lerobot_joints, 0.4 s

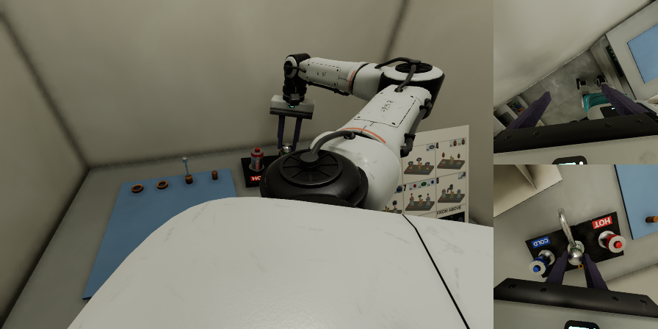R joints 78 127 -86 77 -82 87 -132, 65 -742 994, 0 0 -100, 99 -13 0, 37. L joints 165 31 -119 82 -31 115 -132, 316 198 1378, 0 0 -100, 0 -100 0, 128. Torso joints 407. Base. Head -79 37. Camera 86 -86 1391, 15 -79 -60, -98 -18 0
{"right_j1.pos": 78.4, "right_j2.pos": 126.7, "right_j3.pos": -85.6, "right_j4.pos": 77.3, "right_j5.pos": -82.1, "right_j6.pos": 86.6, "right_j7.pos": -131.8, "right_grip.pos": 29, "left_j1.pos": 165.1, "left_j2.pos": 31.2, "left_j3.pos": -119.1, "left_j4.pos": 81.9, "left_j5.pos": -31.1, "left_j6.pos": 115.1, "left_j7.pos": -132.5, "left_grip.pos": 100, "t1.pos": 406.8, "forward.pos": 0.0, "left.pos": 0.0, "turn_left.pos": 0.0, "pan.pos": -79.5, "tilt.pos": 36.7}

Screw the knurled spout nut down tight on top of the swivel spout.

{"right_j1.pos": 77.8, "right_j2.pos": 126.8, "right_j3.pos": -85.6, "right_j4.pos": 77.3, "right_j5.pos": -81.7, "right_j6.pos": 86.2, "right_j7.pos": -125.8, "right_grip.pos": 21, "left_j1.pos": 165.1, "left_j2.pos": 31.2, "left_j3.pos": -119.1, "left_j4.pos": 81.9, "left_j5.pos": -31.1, "left_j6.pos": 115.1, "left_j7.pos": -132.5, "left_grip.pos": 100, "t1.pos": 406.8, "forward.pos": -0.2, "left.pos": 0.0, "turn_left.pos": 0.0, "pan.pos": -79.5, "tilt.pos": 36.7}
